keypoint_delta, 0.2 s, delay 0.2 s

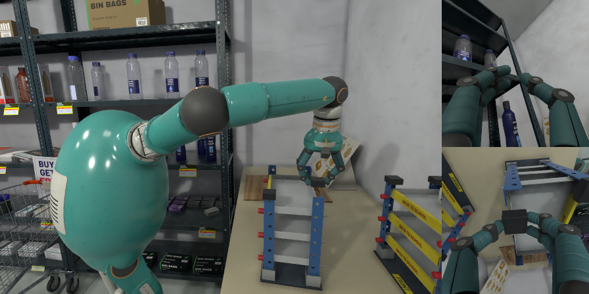R 253 231 628, 2 97 25, -97 -4 24, 29, tips 0 -24 146, 12 23 147, -12 23 146. L -339 219 1251, 54 -83 16, 63 26 -73, 13, tips 0 15 145, 12 -15 146, -12 -15 146. Base. Camera 539, -1 21 98, 100 3 0

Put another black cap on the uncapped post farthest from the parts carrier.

R507516452465491541495484532t500519494i500483495m500485495 Lt500499500i500500500m500500500
